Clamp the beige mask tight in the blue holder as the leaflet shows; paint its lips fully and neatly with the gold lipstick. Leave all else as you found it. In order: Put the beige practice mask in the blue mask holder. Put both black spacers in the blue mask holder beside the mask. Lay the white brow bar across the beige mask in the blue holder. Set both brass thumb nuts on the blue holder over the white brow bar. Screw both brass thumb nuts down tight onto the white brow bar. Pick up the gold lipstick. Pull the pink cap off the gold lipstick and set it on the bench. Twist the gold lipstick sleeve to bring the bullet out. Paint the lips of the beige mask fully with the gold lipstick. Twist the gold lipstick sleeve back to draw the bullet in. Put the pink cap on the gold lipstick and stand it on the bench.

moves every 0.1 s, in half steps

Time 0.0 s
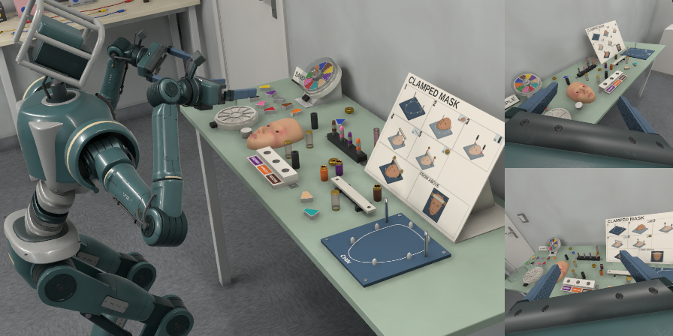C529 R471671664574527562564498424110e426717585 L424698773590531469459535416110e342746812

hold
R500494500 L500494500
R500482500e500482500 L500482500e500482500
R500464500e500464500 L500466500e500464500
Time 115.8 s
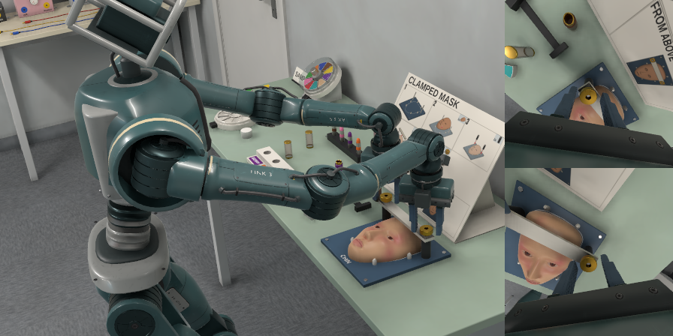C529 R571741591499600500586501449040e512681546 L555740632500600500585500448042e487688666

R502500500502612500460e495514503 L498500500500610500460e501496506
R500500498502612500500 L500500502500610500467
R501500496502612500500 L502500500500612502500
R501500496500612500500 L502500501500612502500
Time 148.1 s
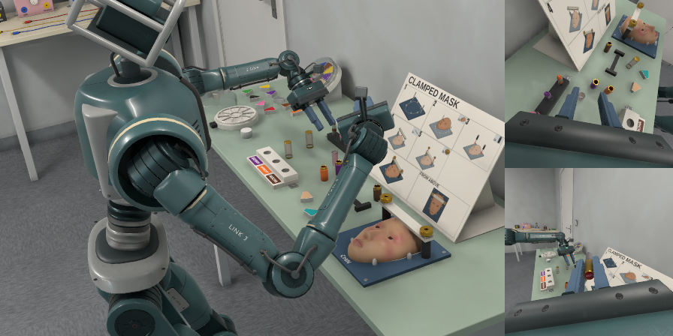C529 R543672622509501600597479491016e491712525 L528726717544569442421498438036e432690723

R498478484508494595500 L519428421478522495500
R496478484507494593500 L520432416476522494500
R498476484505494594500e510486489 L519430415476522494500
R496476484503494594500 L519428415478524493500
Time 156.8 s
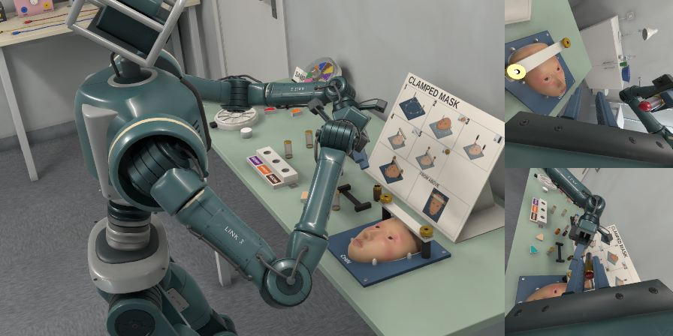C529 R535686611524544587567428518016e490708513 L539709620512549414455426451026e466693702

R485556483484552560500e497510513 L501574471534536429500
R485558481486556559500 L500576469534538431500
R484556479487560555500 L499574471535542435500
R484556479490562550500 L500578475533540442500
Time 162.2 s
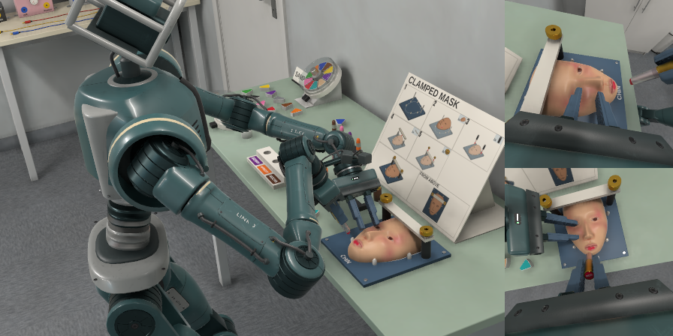C529 R524730596539591514536499407016e496704517 L542745611523568430404502470026e467702692

R490488502e513482503
Re506490500
hold
hold
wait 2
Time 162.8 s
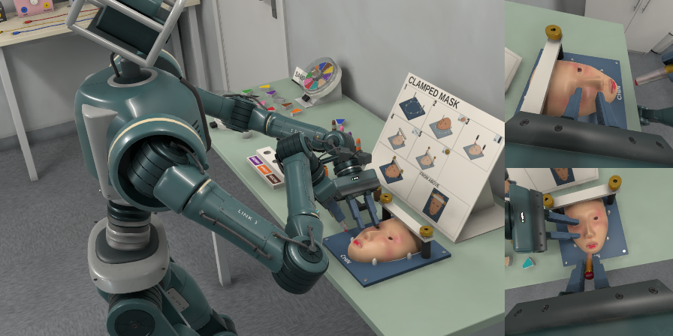C529 R523730596539591514536499407016e498701517 L542745611523568430404502471026e467702692

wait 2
R509508496
R520518491
R526522487
R526522487
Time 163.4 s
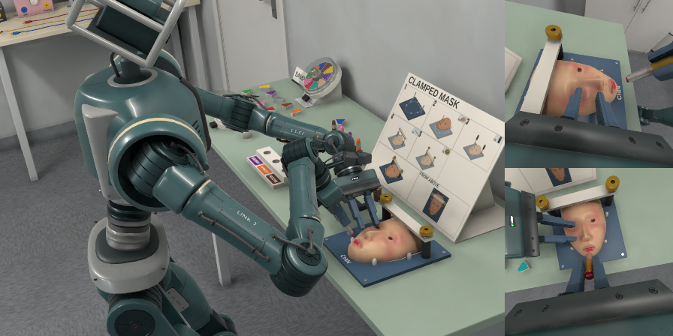C529 R527733594539591514536499407016e497701515 L542745611523568430404502471026e467702692

R524520488
R522520488
R516518496
R509516502
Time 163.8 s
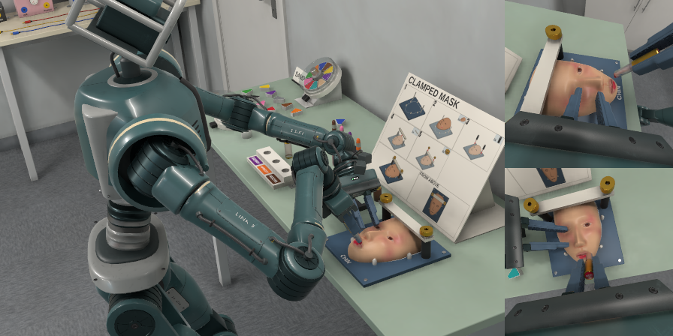C529 R531737592539591514536499407016e496702513 L542745611523568430404502471026e467702692

R503510505
R501506504
R501504504
R500504502
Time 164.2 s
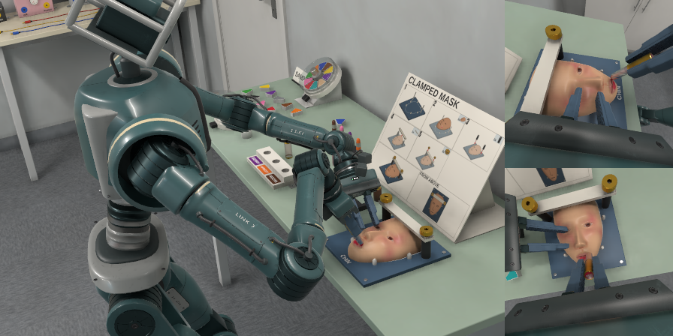C529 R532738593539591514536499407016e495702514 L542745611523568430404502470026e467702692

R500504502
hold
hold
R499502504 L500508500
R498500507 L500510500
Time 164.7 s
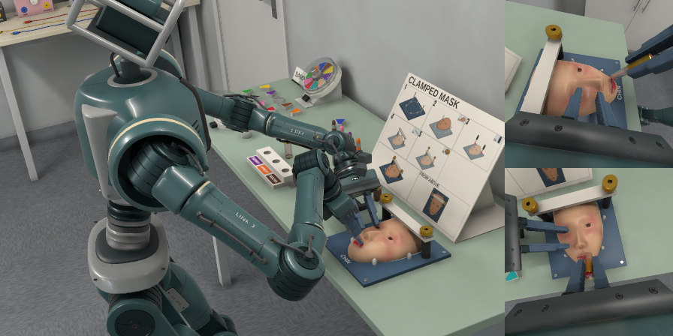C529 R532738593539591514536499407016e496702514 L542745612523568430404502471026e467702692

R498498509
R498498509
R498500509
R496500509
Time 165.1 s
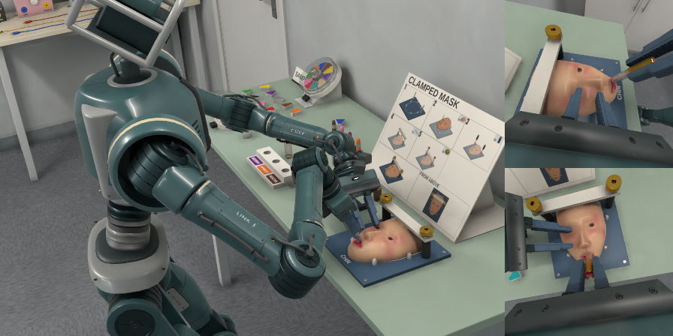C529 R531738595539591514536499407016e496703516 L542745611523568430404502471026e467703692

R496500509
R497500511
R498500509
R498500509
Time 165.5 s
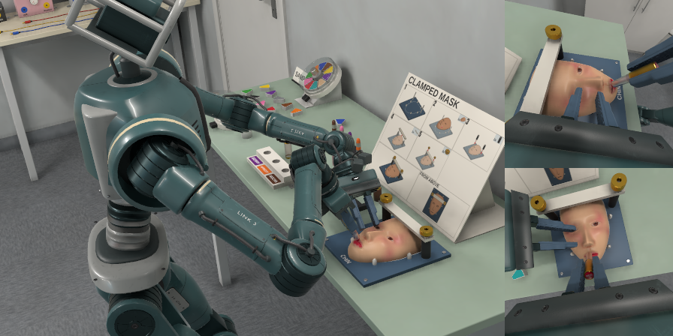C529 R530738597539591514536499407016e497703518 L542745611523568430404502471026e467703692

R496502509
R496502509
R496502509
R498504507
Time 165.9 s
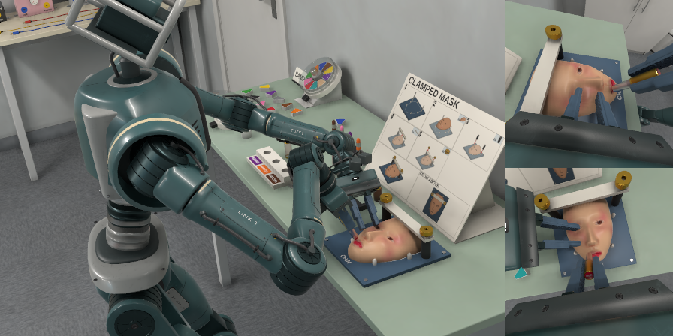C529 R529738599539591514536499407016e497704520 L542745611523568430404502471026e467703692

R500504506
R499504504
hold
R500500500
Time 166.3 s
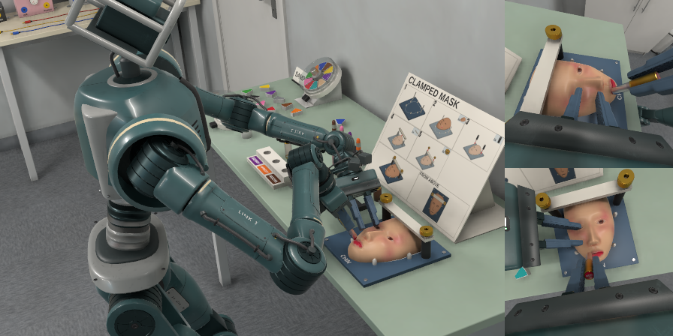C529 R529739600539591514536499407016e497704520 L542745611523568430404502471026e467703692

R499496502
R499494502
R496496499
R492500494
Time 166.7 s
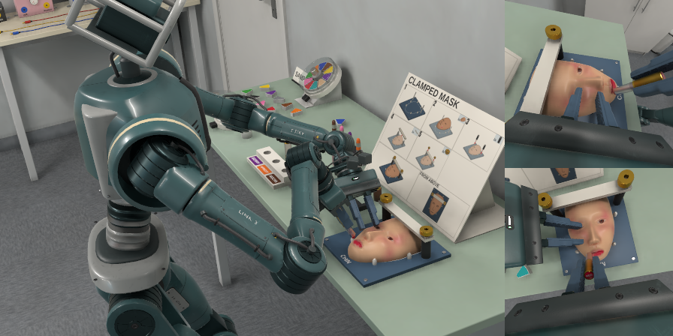C529 R528738600539591514536499407016e497704521 L542745611523568430404502471026e467703692

R497504495
R503506497
R506506499
R504504499
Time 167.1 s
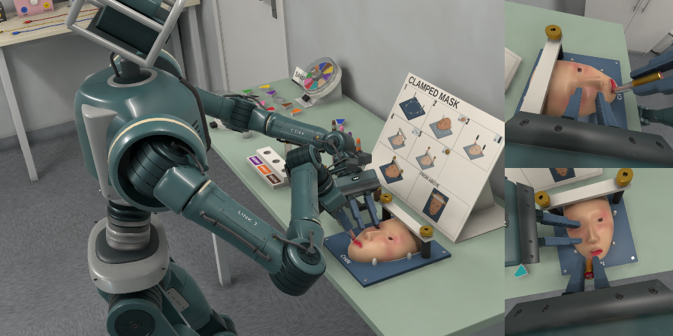C529 R528739599539591514536499407016e496704520 L542745611523568430404502471026e467703692

hold
hold
R501502498
R500502494
R502500491
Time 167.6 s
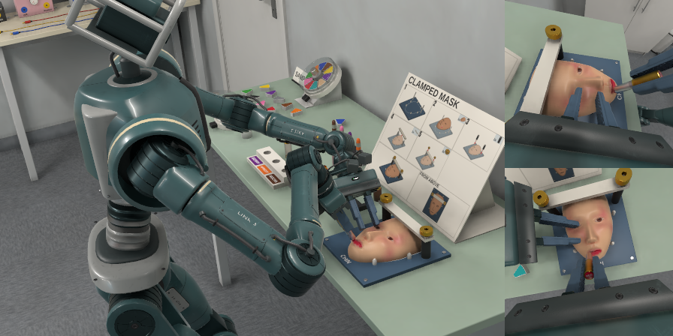C529 R528739599539591514536499407016e496704519 L542745611523568430404502471026e467703692

R503498489498500500500
R505498488
R507500488
R507502488
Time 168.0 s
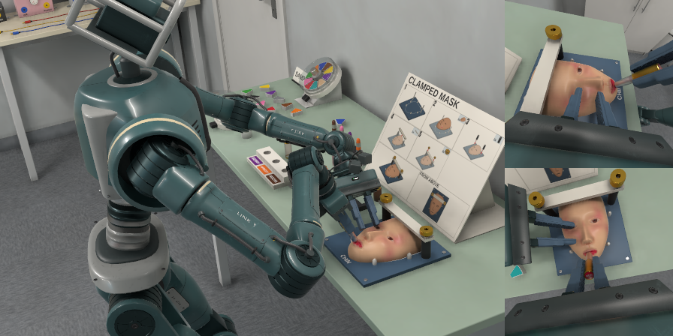C529 R529738596539591514536499407016e496703517 L542745611523568430404502471026e467703692

R507504488
R506502490
R506502492
R506502492
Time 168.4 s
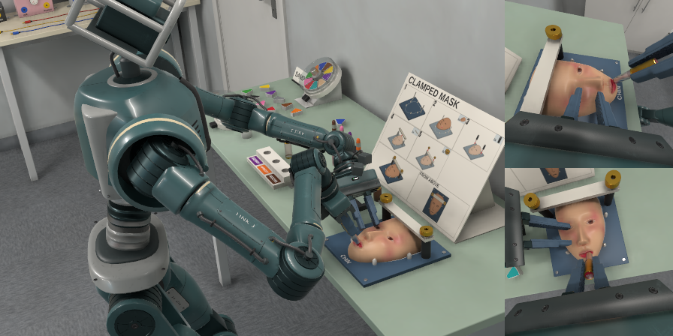C529 R530739594539591514536499407016e496703515 L542745611523568430404502471026e467703692

R506502492
R505502495
R503502497
R501498498
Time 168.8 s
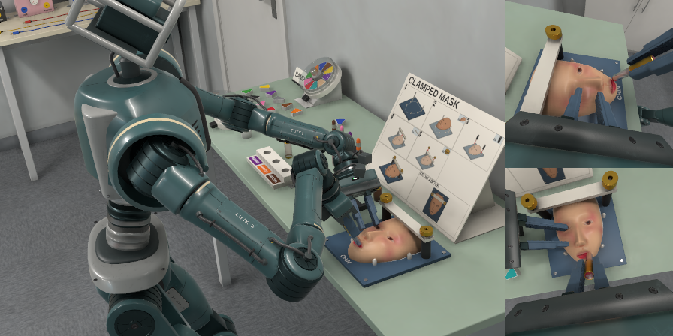C529 R531739593539591514536499407016e495703514 L542745611523568430404502471026e467703692

R501494496
R505494497
R511496501
R509500504
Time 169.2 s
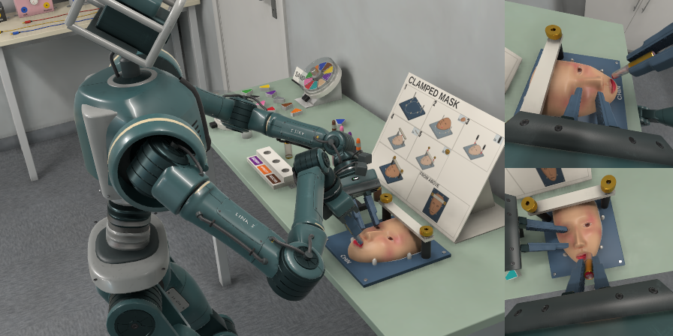C529 R532738593539591514536499407016e496702514 L542745611523568430404502471026e467703692

R503504505
R501506504
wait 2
R500502500
hold
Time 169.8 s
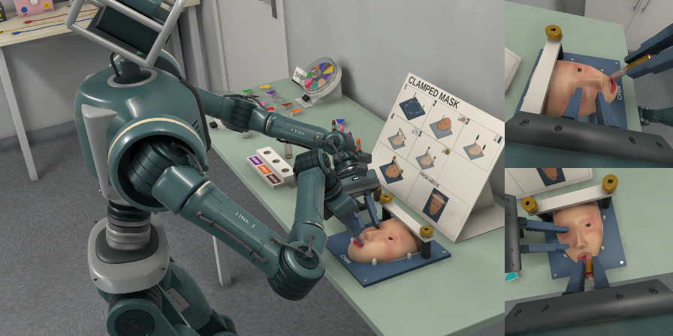C529 R532738593539591514536499407016e496702514 L542745611523568430404502471026e467703692

hold
R501500504
R501498506
R502496508
R502496508
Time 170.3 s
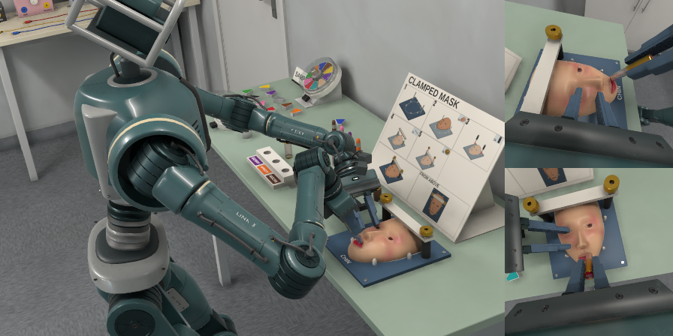C529 R532738594539591514536499407016e496702515 L542745611523568430404502471026e467703692

R500498508
R500500508
R498500509
R498500509
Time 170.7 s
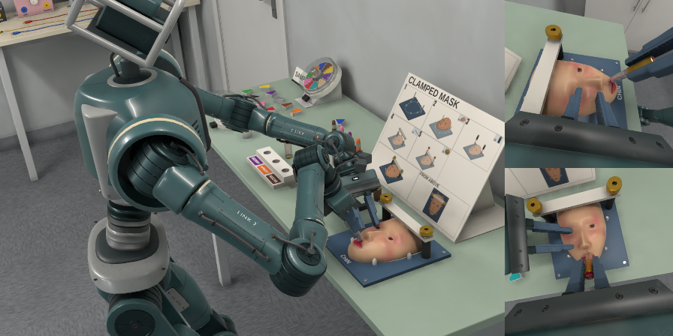C529 R532737596539591513536498407016e497702517 L542745611523568430404502471026e467703692

R498500507
R497500505
R498502507
R498502507
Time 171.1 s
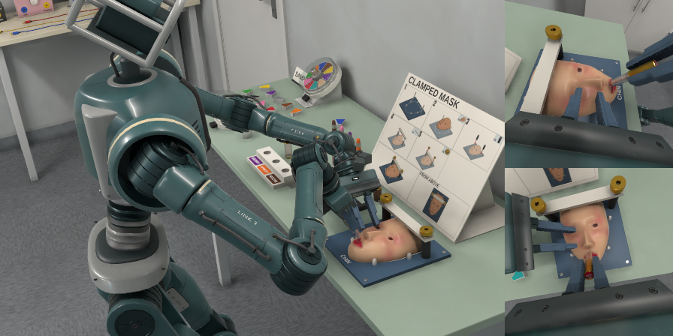C529 R531737597539591514536499407016e497703518 L542745611523568430404502471026e467703692

R498502507
R498502509
R498502507 L498510500
R495504505
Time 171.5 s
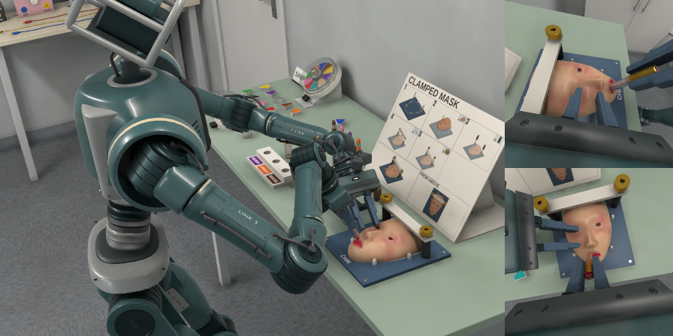C529 R530738599539591514536499407016e497703520 L542745611523568430404502471026e467703692

R495506505
R495504505
R497504505
hold
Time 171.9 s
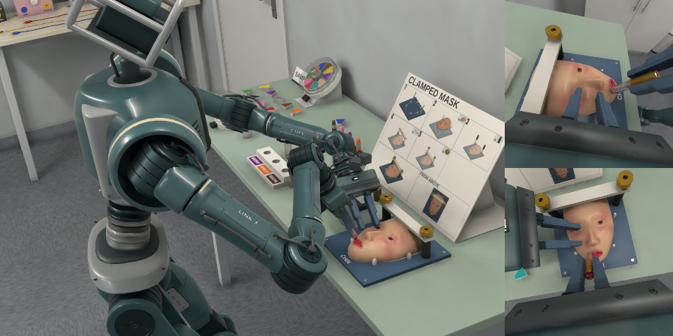C529 R529738600539591514536499407016e497704521 L542745611523568430404502471026e467703692

R499498504
R495492503
R490482501
R486472493
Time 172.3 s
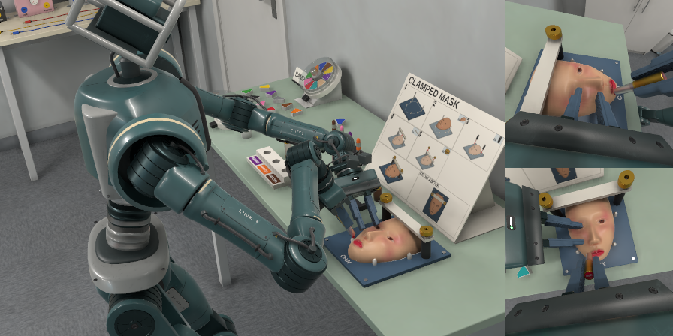C529 R528737601539591514536499407016e497704521 L542745611523568430404502471026e467703692

R481468482
R479468476
R485478481
R493488489
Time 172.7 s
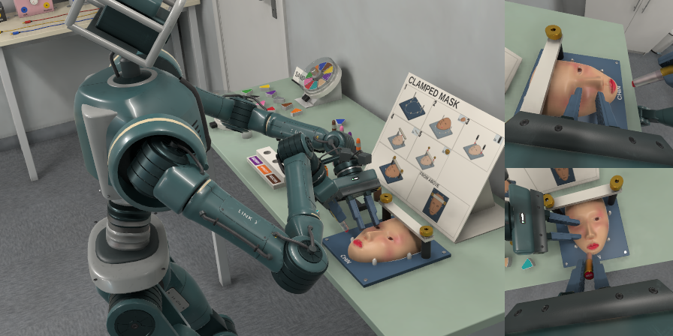C529 R524730597539591514536499407016e498702518 L542745611523568430404502471026e467703692

R499496496
hold
R500500500
hold
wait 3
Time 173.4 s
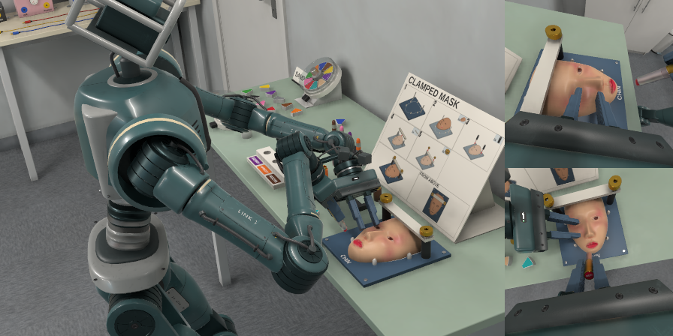C529 R523729596539591514536498407016e498702518 L542745611523568430404502471026e467703692

R513512503
R524522504
R528526503
R526526504
